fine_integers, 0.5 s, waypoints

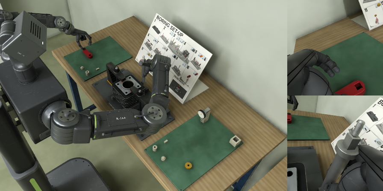R 567 0 140, -30 22 -93, 65 76 -3, 12, tips 13 24 104, 21 49 105, 6 49 105, -8 36 46, -18 35 43. L 480 446 69, 1 -37 -93, -100 -2 0, 41, tips 13 -12 104, 20 -66 105, 5 -66 105, -8 -34 56, -18 -33 50. Base. Camera -61 -804 1162, 40 51 -76, 79 -61 0
56694,-15,13974,-9758,-25961,-1508,1240,1305,2395,10443,2059,4888,10537,553,4902,10497,-818,3603,4649,-1846,3546,4272,48004,44611,6918,20334,-19958,3902,4109,1256,-1240,10439,2000,-6583,10525,538,-6634,10513,-813,-3350,5561,-1791,-3292,5019,0,0,0

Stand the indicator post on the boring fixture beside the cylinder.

56104,-632,13394,-9798,-26119,-2259,54,1514,4683,9618,1777,3678,10041,433,3533,9718,-829,3528,4706,-1823,3547,4275,47998,44618,6924,20343,-19966,3892,4141,1266,-1219,10439,1996,-6655,10525,535,-6639,10509,-816,-3343,5561,-1751,-3340,4950,11,2,-1
